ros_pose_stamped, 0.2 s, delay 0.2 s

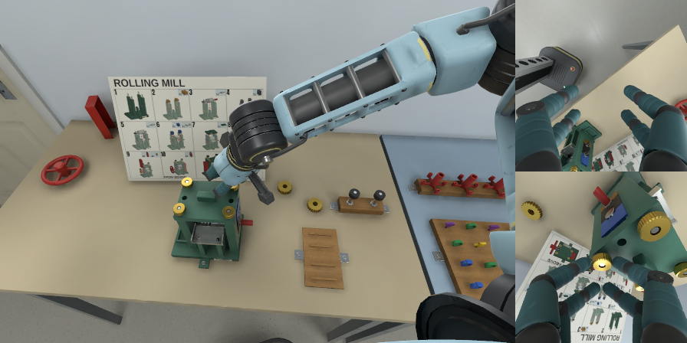R 460 -53 1051, 40 17 -90, -40 92 0, 26, tips 18 -21 130, 19 21 130, -19 10 127, -19 -9 127. L 335 399 1128, -1 -1 -100, 87 50 -1, 56, tips 19 36 131, 19 -36 131, -19 -36 131, -19 36 131. Base. Camera 126 -20 1486, 60 -17 -78, -28 -96 0
right_pose: {position: {x: 0.4597, y: -0.0533, z: 1.0507}, orientation: {x: -0.197, y: 0.954, z: 0.045, w: 0.220}}
right_gripper: {position: 0.0261}
right_thumb: {thumb_x: 0.0183, thumb_y: -0.0209, thumb_z: 0.1297}
right_index: {index_x: 0.0186, index_y: 0.0214, index_z: 0.1304}
right_middle: {middle_x: -0.0186, middle_y: 0.0097, middle_z: 0.1273}
right_ring: {ring_x: -0.0186, ring_y: -0.0088, ring_z: 0.1273}
left_pose: {position: {x: 0.3346, y: 0.3988, z: 1.1283}, orientation: {x: -0.502, y: -0.865, z: 0.004, w: 0.001}}
left_gripper: {position: 0.0560}
left_thumb: {thumb_x: 0.0188, thumb_y: 0.0360, thumb_z: 0.1307}
left_index: {index_x: 0.0186, index_y: -0.0362, index_z: 0.1308}
left_middle: {middle_x: -0.0186, middle_y: -0.0364, middle_z: 0.1312}
left_ring: {ring_x: -0.0186, ring_y: 0.0357, ring_z: 0.1309}
base: {forward: 0.0000, left: 0.0000, turn_left: 0.000}

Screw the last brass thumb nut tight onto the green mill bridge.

right_pose: {position: {x: 0.4574, y: -0.0488, z: 1.0547}, orientation: {x: -0.333, y: 0.916, z: 0.076, w: 0.210}}
right_gripper: {position: 0.0293}
right_thumb: {thumb_x: 0.0183, thumb_y: -0.0221, thumb_z: 0.1302}
right_index: {index_x: 0.0186, index_y: 0.0230, index_z: 0.1304}
right_middle: {middle_x: -0.0186, middle_y: 0.0218, middle_z: 0.1304}
right_ring: {ring_x: -0.0186, ring_y: -0.0218, ring_z: 0.1304}
left_pose: {position: {x: 0.3346, y: 0.3991, z: 1.1281}, orientation: {x: -0.502, y: -0.865, z: 0.004, w: 0.001}}
left_gripper: {position: 0.0564}
left_thumb: {thumb_x: 0.0188, thumb_y: 0.0362, thumb_z: 0.1307}
left_index: {index_x: 0.0186, index_y: -0.0365, index_z: 0.1309}
left_middle: {middle_x: -0.0186, middle_y: -0.0365, middle_z: 0.1309}
left_ring: {ring_x: -0.0186, ring_y: 0.0366, ring_z: 0.1308}
base: {forward: 0.0000, left: 0.0001, turn_left: 0.000}
